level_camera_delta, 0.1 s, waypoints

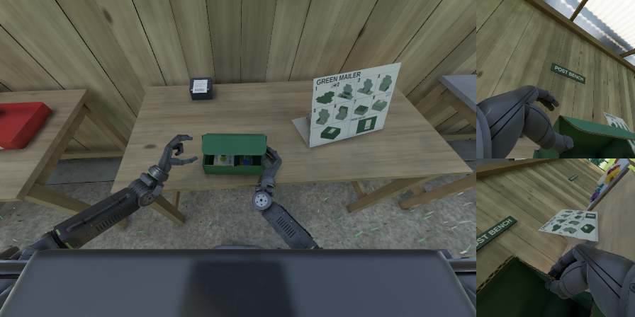R 107 530 374, -40 -18 90, 92 -1 40, 1, tips 13 29 104, 18 42 105, 3 44 104, -11 44 102, -23 42 91. L -156 462 327, 89 19 42, 21 65 -73, 55, tips 13 -5 105, 20 -73 105, 5 -74 105, -8 -34 55, -18 -33 50. Base. Head 0 58. Camera 1474, 0 85 53, 100 0 0

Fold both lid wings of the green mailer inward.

R500501500500498501499t502510497i499496498m501494497r501496498l500500500 L511472503508493538501t500501500i500500500m500500500r500500499l501500499 B500499500 E499500
